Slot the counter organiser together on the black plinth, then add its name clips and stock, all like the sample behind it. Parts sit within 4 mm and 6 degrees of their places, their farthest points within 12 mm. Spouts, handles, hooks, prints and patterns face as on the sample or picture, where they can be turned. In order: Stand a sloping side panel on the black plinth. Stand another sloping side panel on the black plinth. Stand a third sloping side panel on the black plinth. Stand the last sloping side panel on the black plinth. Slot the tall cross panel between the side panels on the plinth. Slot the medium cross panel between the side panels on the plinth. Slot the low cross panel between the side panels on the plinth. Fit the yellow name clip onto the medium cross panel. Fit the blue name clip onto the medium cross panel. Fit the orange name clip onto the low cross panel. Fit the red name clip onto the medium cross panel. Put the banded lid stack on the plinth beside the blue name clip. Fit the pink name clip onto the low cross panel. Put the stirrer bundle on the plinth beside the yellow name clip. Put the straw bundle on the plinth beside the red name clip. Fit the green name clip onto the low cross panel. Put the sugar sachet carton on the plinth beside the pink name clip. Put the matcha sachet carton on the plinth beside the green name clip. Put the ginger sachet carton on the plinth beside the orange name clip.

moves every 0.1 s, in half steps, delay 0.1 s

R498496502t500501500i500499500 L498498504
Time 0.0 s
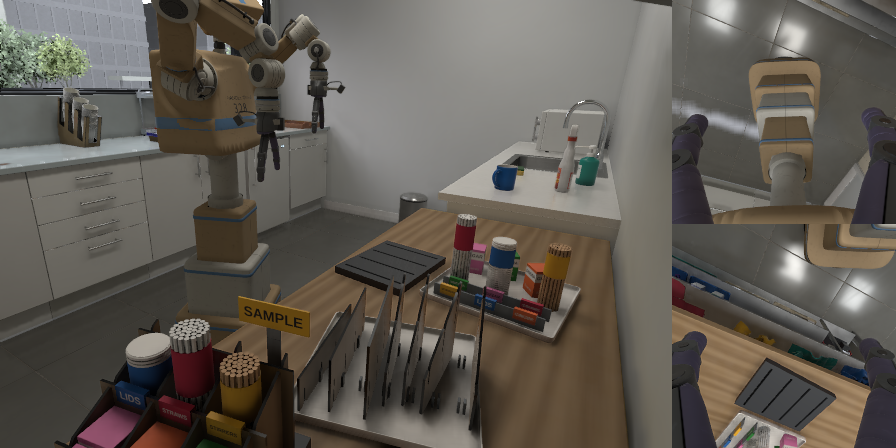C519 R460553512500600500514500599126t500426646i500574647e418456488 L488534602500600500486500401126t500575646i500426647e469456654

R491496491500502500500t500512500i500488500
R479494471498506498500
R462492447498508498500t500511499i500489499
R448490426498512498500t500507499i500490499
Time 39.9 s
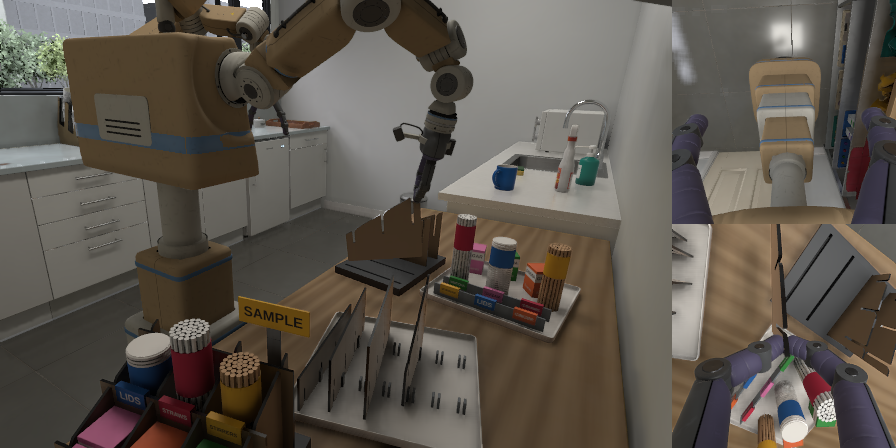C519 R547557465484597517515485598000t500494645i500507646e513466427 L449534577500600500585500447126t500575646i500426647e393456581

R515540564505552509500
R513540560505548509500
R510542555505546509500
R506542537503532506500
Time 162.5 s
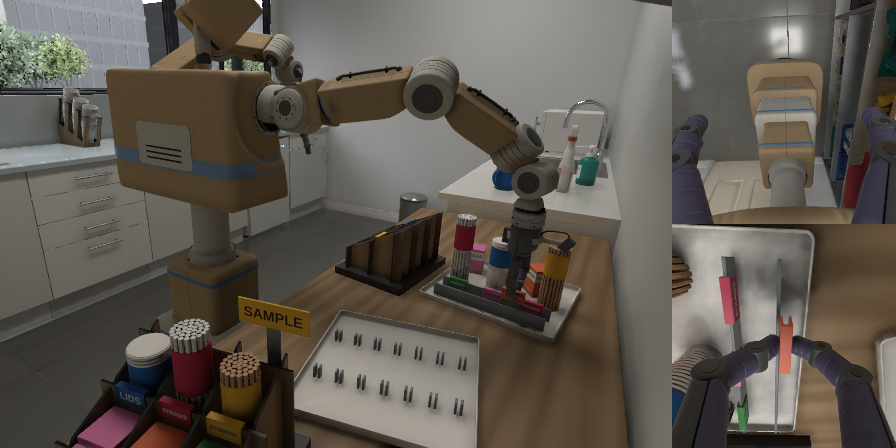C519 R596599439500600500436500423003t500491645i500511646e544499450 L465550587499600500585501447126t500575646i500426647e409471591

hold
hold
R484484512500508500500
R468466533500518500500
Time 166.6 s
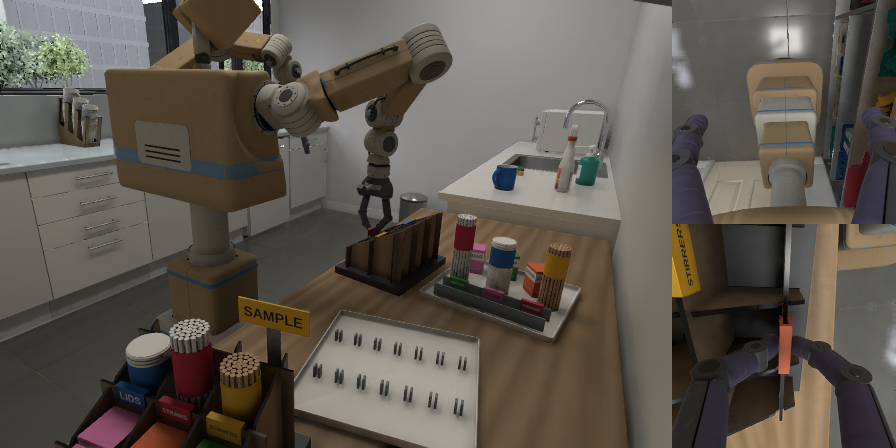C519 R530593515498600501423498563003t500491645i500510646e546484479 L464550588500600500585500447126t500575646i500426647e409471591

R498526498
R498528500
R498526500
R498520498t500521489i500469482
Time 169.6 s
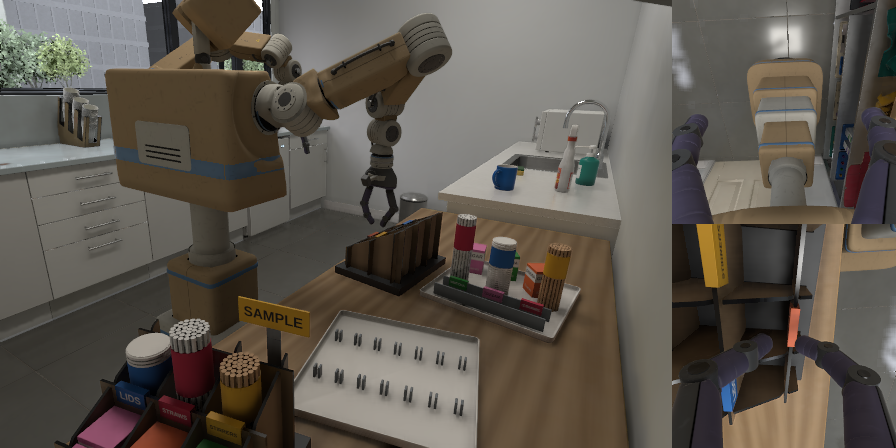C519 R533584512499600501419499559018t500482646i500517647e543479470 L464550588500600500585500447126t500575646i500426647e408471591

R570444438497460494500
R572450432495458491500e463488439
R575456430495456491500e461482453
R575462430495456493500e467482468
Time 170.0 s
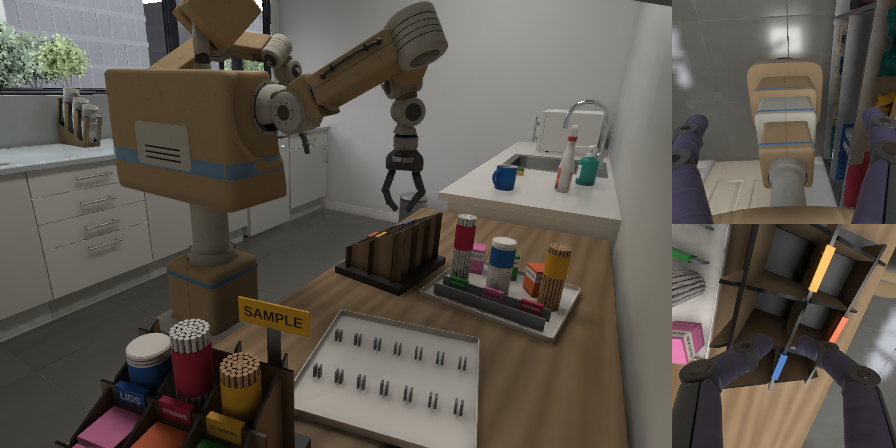C519 R548571499503600501406502533018t500482646i500517647e535478451 L464550588500600500585500447126t500575646i500426647e409471591

R577466428493454493500e472482479
R579470429493454491500e479484488
R581478427493454491500e487488494
R581488425493454491500e496494500
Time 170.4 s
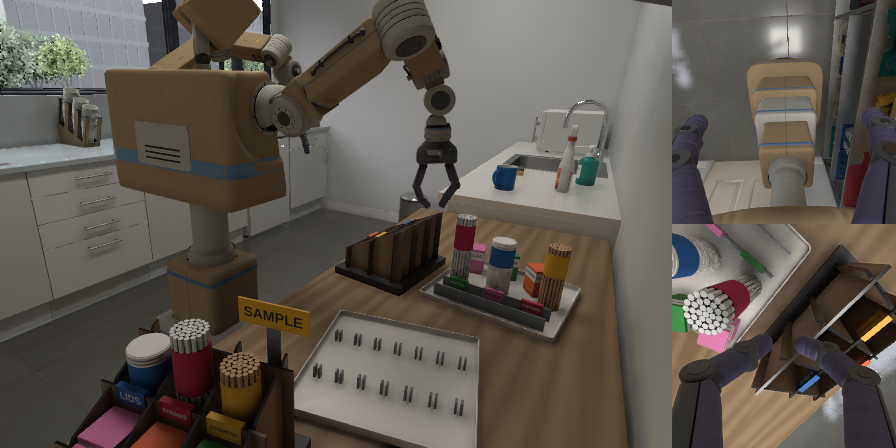C519 R565565485507600500400507500018t500482646i500517647e528474445 L464550588500600500585500447126t500575646i500426647e408471591

R581502423493452491500e505502505
R581512425491454491500
R579524427491454491500
R577534428491456491500
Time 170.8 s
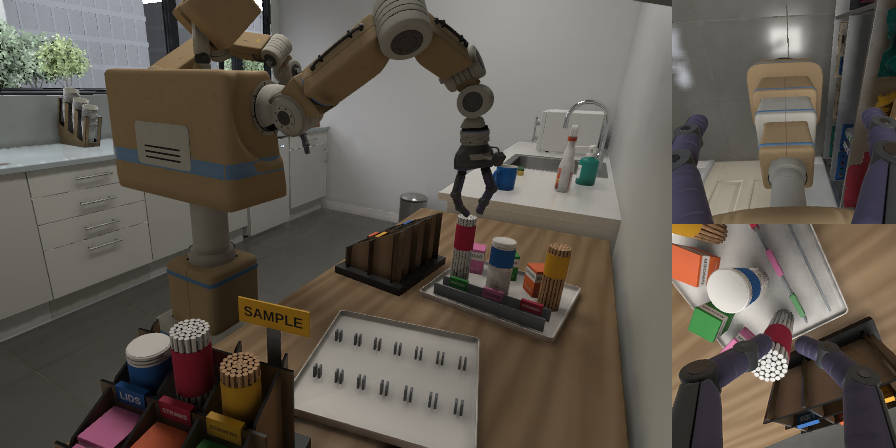C519 R583565469511599499407510466018t500482646i500517647e529474445 L464550588500600500585500447126t500575646i500426647e408471591

R575540430489458491500
R574542432489456491500
R568546435491460493500
R563554441491464493500
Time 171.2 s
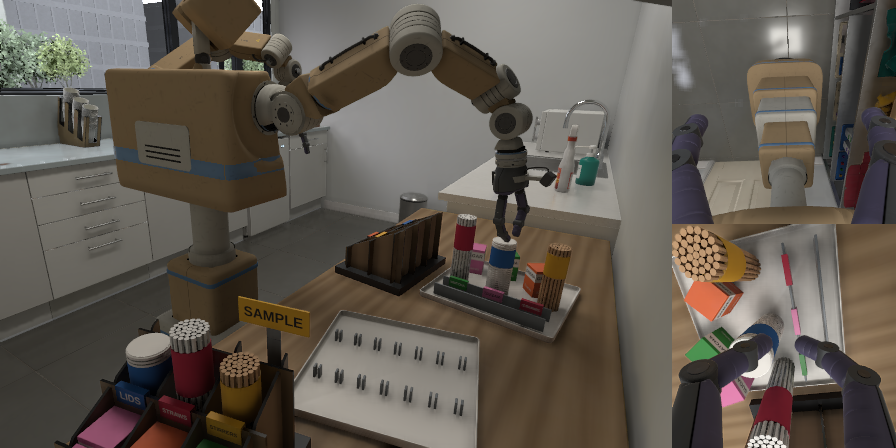C519 R600574454516599498423511437018t500482646i500517647e536481448 L464550588500600500585500447126t500575646i500426647e408471591

R541564456493476493500
R519574474495486493500
R508568487
R501550494
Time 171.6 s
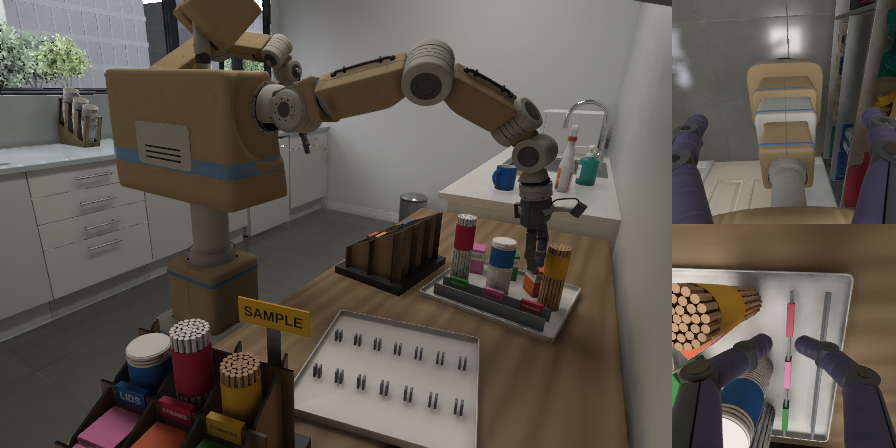C519 R610589445519598497437510423018t500482646i500517647e543495451 L464550588500600500585500447126t500575646i500426647e408471591

R496526498
R494506497
hold
hold
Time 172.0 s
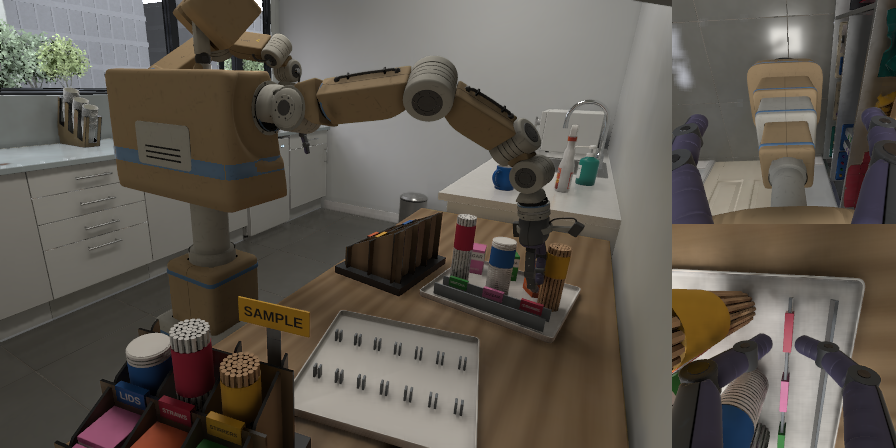C519 R610596445521598497438510422018t500482646i500517647e544500451 L464550588500600500585500447126t500575646i500426647e408471592

hold
hold
R494494499
hold
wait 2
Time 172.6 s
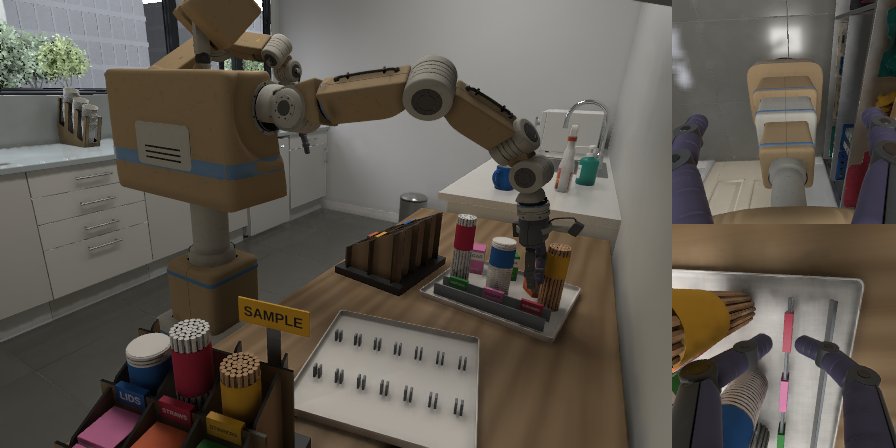C519 R610596445521598496438510422018t500482646i500517647e544500450 L464550588500600500585500447126t500575646i500426647e408471591

R492514501
R492534501
R494540499
R494538499500500500500
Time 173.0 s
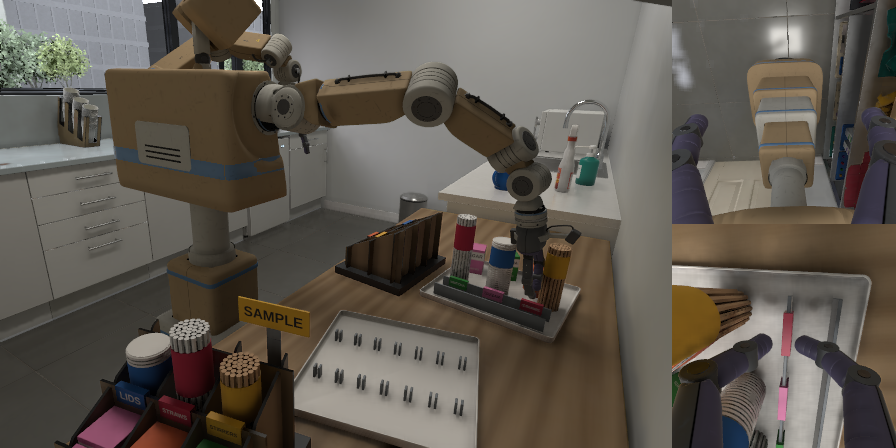C519 R610601445521598497438510422018t500482646i500517647e545503451 L464550588500600500585500447126t500575646i500426647e408471591

R494532501
R492524499
R492510497
hold
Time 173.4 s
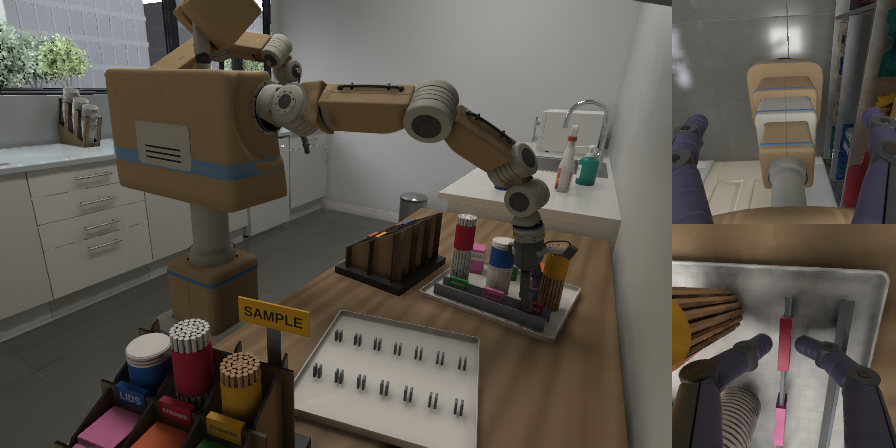C519 R610609445520598496438510422018t500482646i500517647e546510451 L464550588500600500585500447126t500575646i500426647e408471591

hold
Rt500505500i500495500
hold
Ri500495500
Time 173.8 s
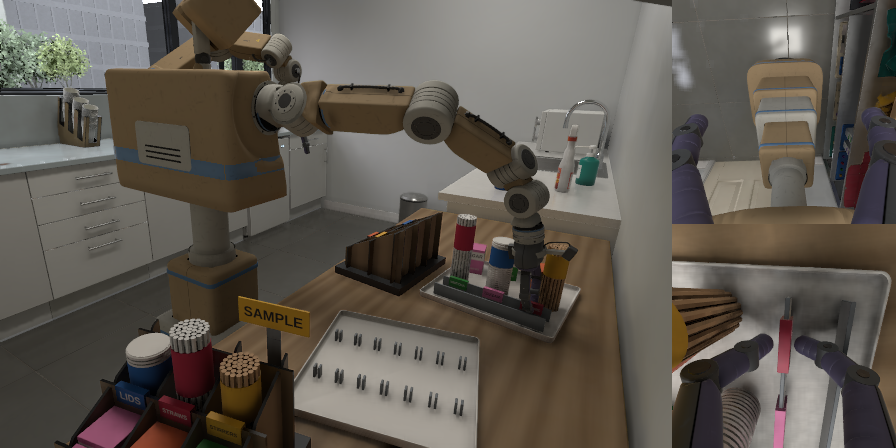C519 R610609445521598496438510422015t500484646i500515647e546511451 L464550588500600500585500447126t500575646i500426647e408471591

Rt500505500i500495500
Rt500505500i500495500
Ri500499500
Rt500504498i500491496
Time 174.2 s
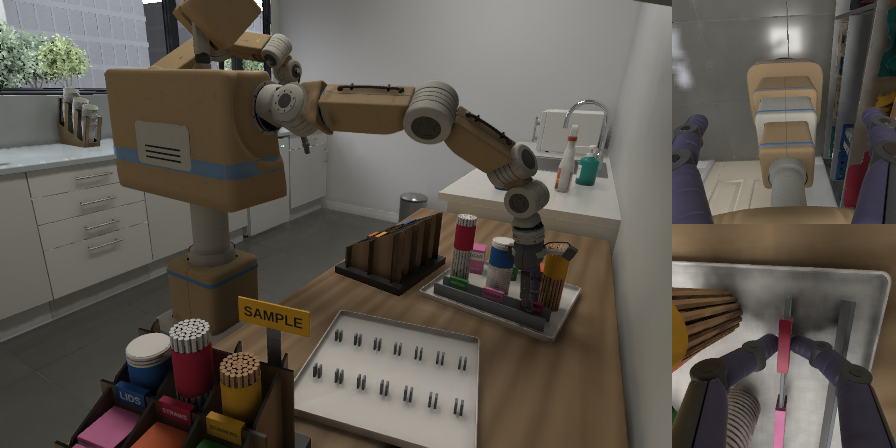C519 R610609445521598497438510422007t500489646i500512648e546511451 L464550588500600500585500447126t500575646i500426647e408471591

Rt500512493i500478489
Rt500520488i500467480
Rt500521488i500467479
R492492499i500467480
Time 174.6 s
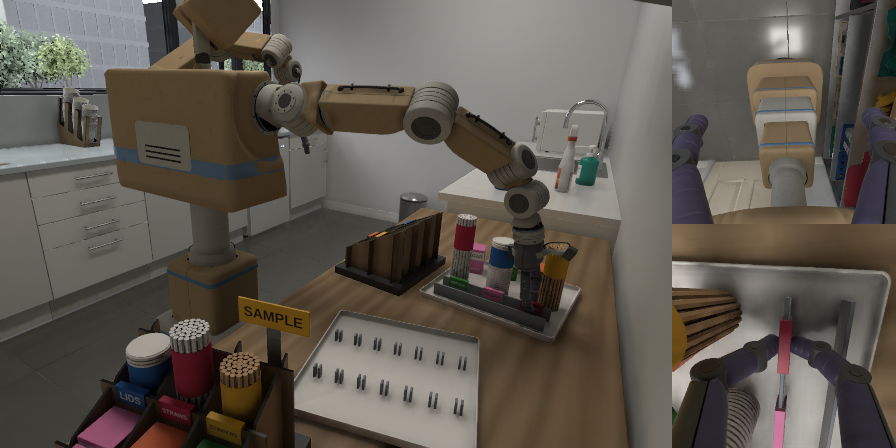C519 R610609445520598496438510422003t500490645i500510646e546511451 L464550588500600500585500447126t500575646i500426647e408471591

R492482499
R492470499
R492464499
R492464499
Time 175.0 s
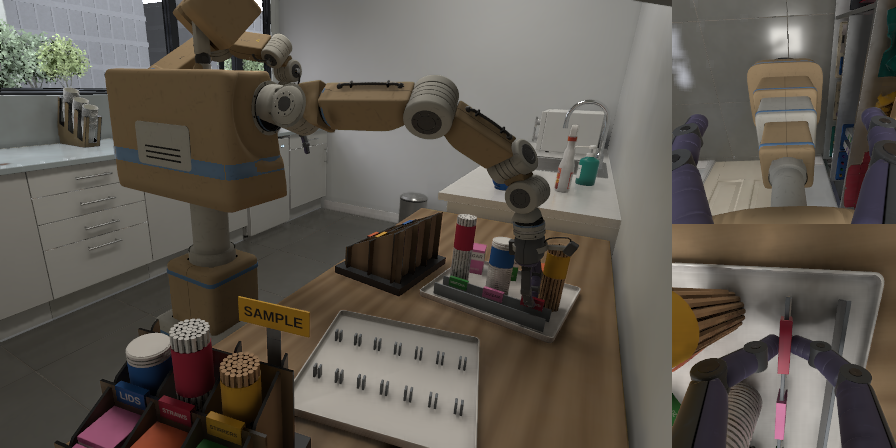C519 R610606445521598496438510422003t500491645i500510646e545508451 L464550588500600500585500447126t500575646i500426647e408471591

R492474499
hold
hold
hold
hold
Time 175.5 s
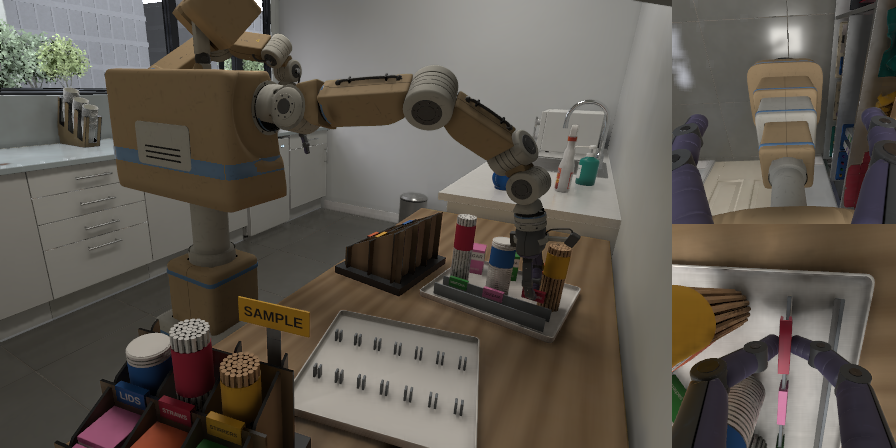C519 R610602445521598497438510422003t500491645i500510646e545504451 L464550588500600500585500447126t500575646i500426647e408471591

hold
hold
R492496497
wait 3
R494472501
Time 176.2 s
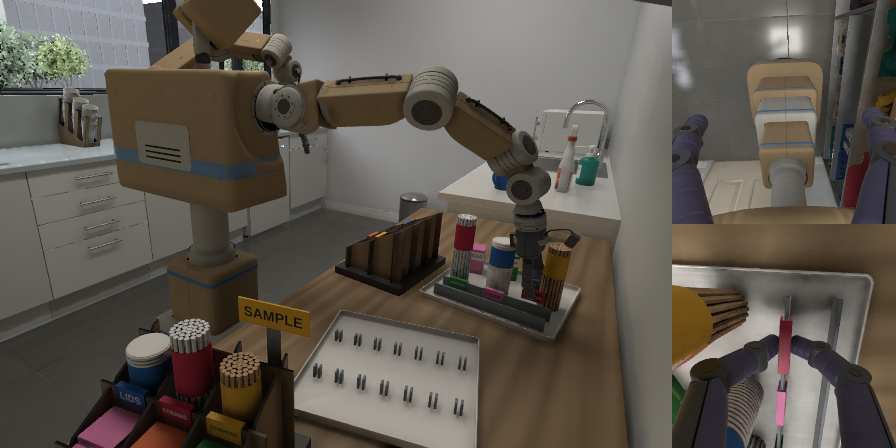C519 R610602445520598497438510422003t500491645i500510646e545504450 L464550588500600500585500447126t500575646i500426647e408471591

R494446501
R490420501e490452499
R488406503500504502500e482446498
R474406515502514504500
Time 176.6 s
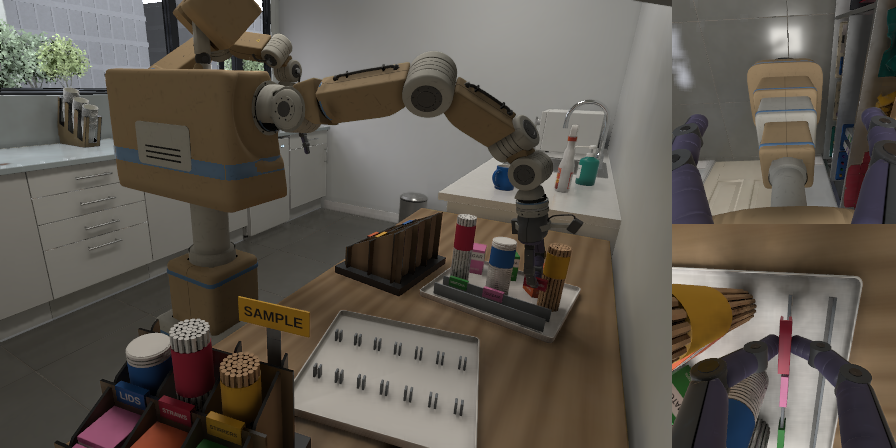C519 R609592445521598496438510422003t500491645i500510646e543497450 L464550588500600500585500447126t500575646i500426647e408471591

R460414532504524504500
R447424544504532504500
R437430553503540506500
R431440560505544509500
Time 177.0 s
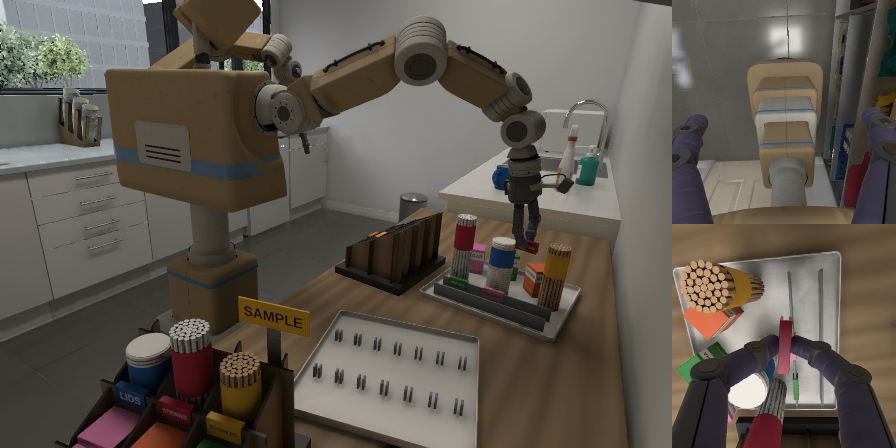C519 R602574451518598495426510434003t500491645i500510646e537483449 L464550588500600500585500447126t500575646i500426647e408471591

R426448564505548509500
R424458566503550508500
R424468568501550508500
R424480568501550508500
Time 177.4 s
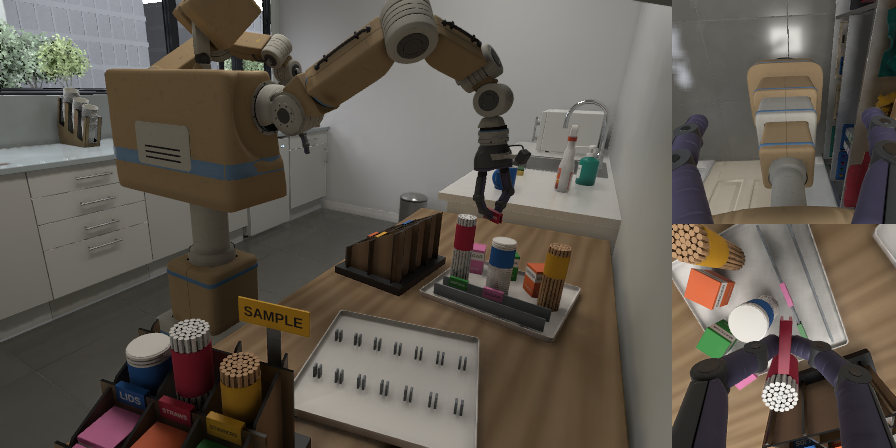C519 R587563465511599492407508464003t500491645i500510646e531474448 L464550588500600500585500447126t500575646i500426647e408471591

R421494569501552508500e503484525
R421506569499552506500e507486529
R419512569499552506500
R421518569499552506500e520502537
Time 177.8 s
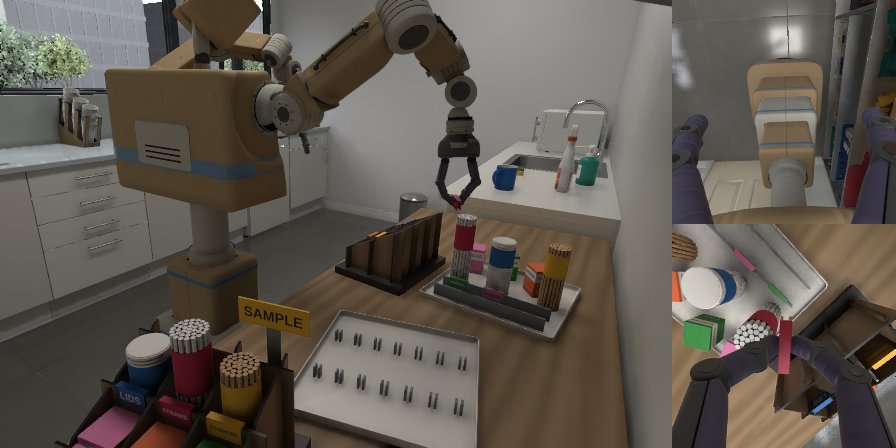C519 R571561480504599489400504502003t500491645i500510646e531471452 L464550588500600500585500447126t500575646i500426647e408471591

R421524569497552506500e521496549
R421528569495552505500e526504553
R422536567495550505500e532516554
R433546559497542506500e534524552
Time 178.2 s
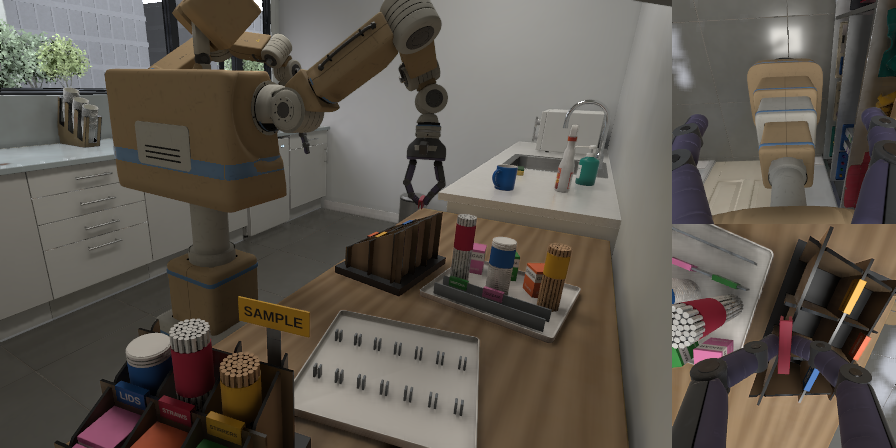C519 R554566495497599485408503539003t500491645i500510646e535470461 L464550588500600500585500447126t500575646i500426647e409471591

R447554544498534504500e532528550
R465554528500522502500e528530539
R482544512502510502500
R492526503
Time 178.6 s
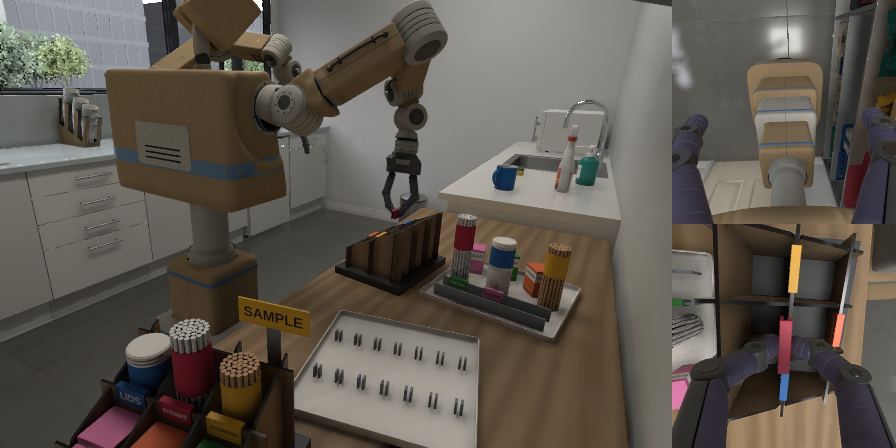C519 R543577504491598484421503561003t500491645i500510646e541475472 L464550588500600500585500447126t500575646i500426647e409471591

hold
hold
hold
hold
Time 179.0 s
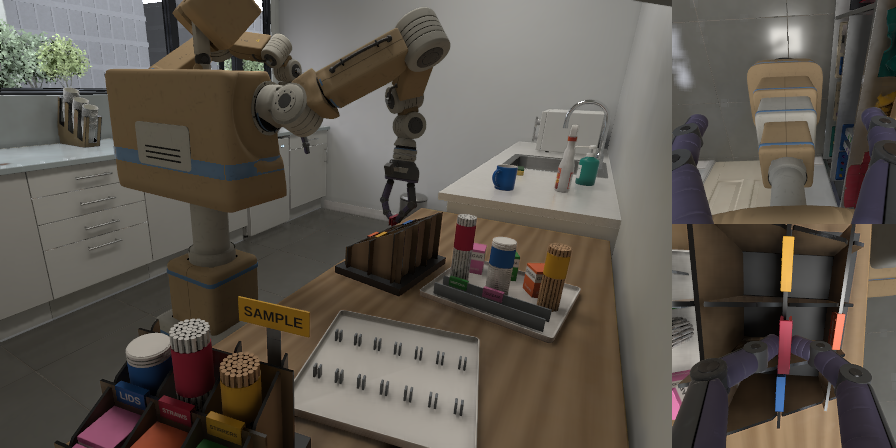C519 R543581505490598485422502562003t500491645i500510646e542477473 L464550588500600500585500447126t500575646i500426647e408471591

hold
R500498500
R502498500
hold
hold
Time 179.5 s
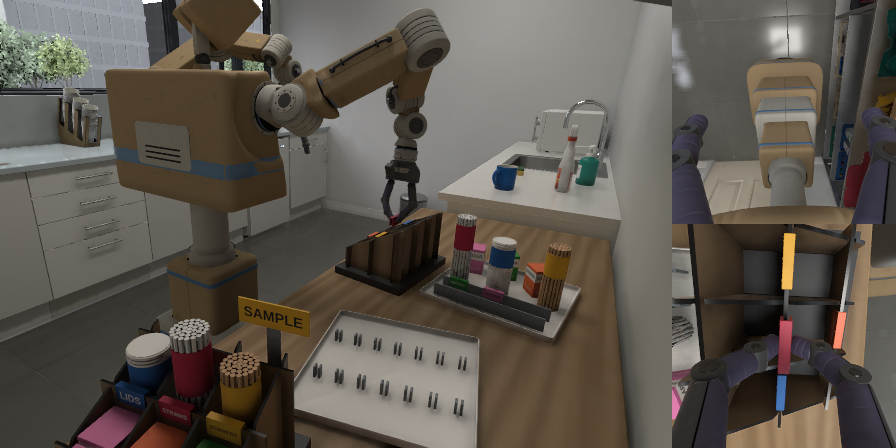C519 R543581505490598485422502562003t500491645i500510646e543478473 L464550588500600500585500447126t500575646i500426647e408471591

R496506498
R495514495
R496516496502502498500
R496514498
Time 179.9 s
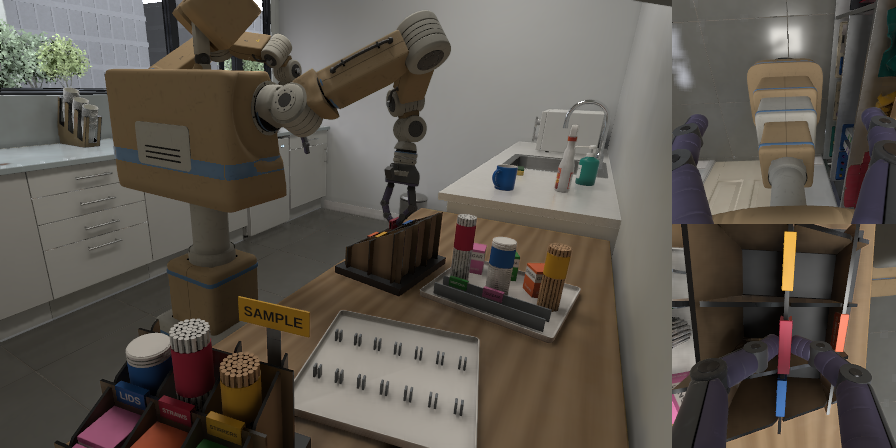C519 R543584505490598485422502562003t500491645i500510646e543479473 L464550588500600500585500447126t500575646i500426647e408471591

R496514500500500500500
R496516500
R498520500
R498522500
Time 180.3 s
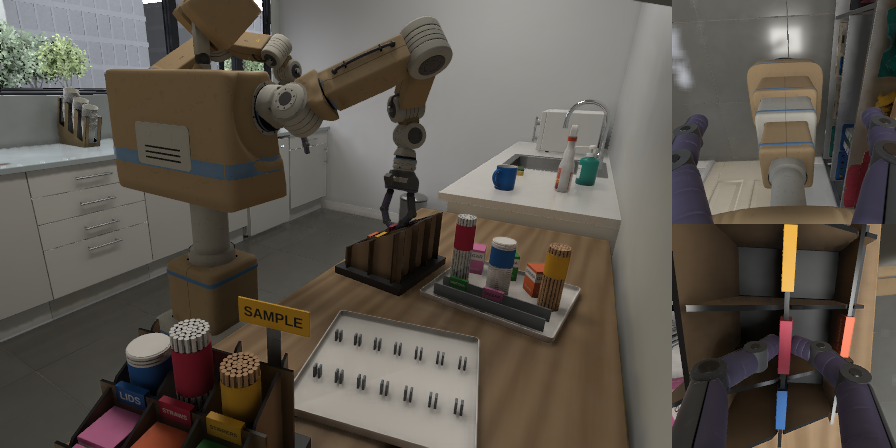C519 R543588505490598485422502562003t500491645i500510646e545481474 L464550588500600500585500447126t500575646i500426647e408471591

R496522498
R496520498
R496520498
R498518498
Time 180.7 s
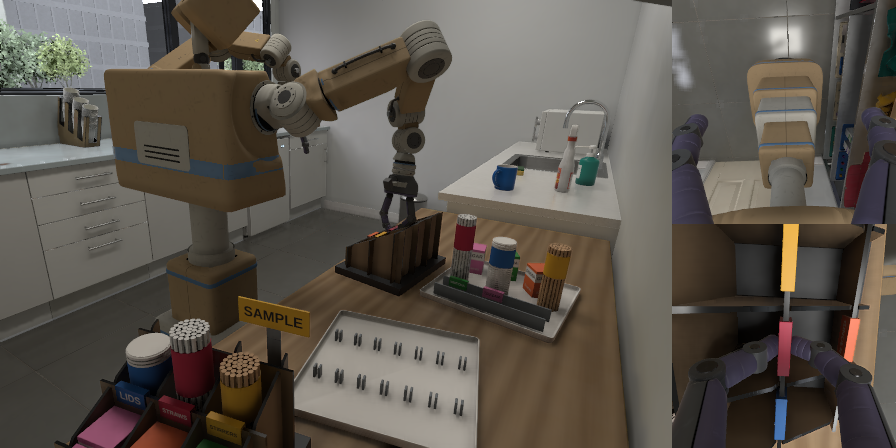C519 R543590505491598485422502562003t500491644i500510645e546483476 L463550588500600500585500447126t500575646i500426647e409471591

R498508498
R498498496
R498498496
hold
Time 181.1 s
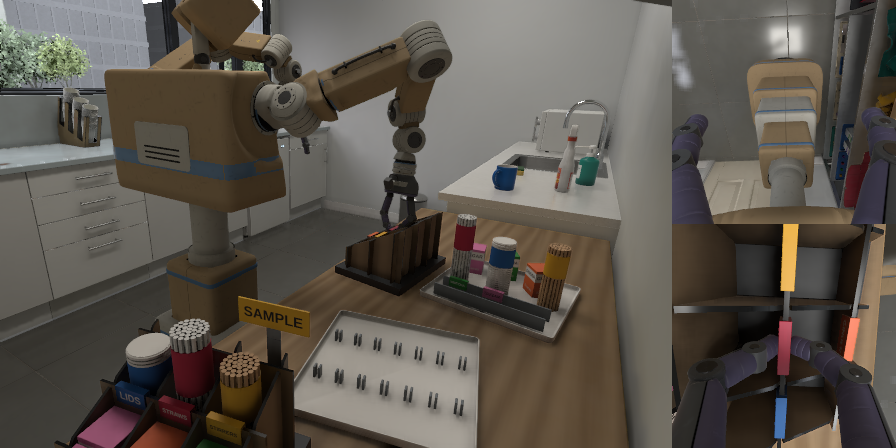C519 R543590505490598485422501562003t500490644i500510645e546483475 L464550588500600500585500447126t500575646i500426647e409471591

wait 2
Rt500516493i500475487
Rt500506498i500491497
Rt500499500i500501500
Rt500497500i500503500
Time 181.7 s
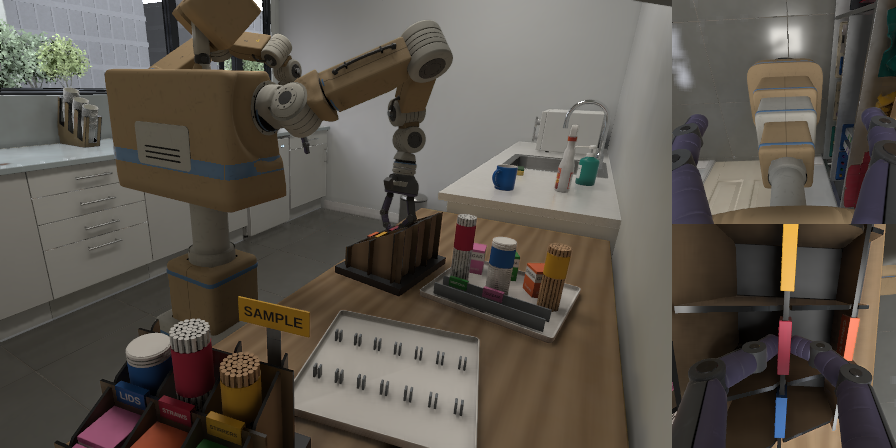C519 R543590505490598485422502562004t500490645i500511646e546483475 L464550588500600500585500447126t500575646i500426647e409471591

Rt500496500i500503500
R496498500i500502500
Rt500499500
Ri500502500
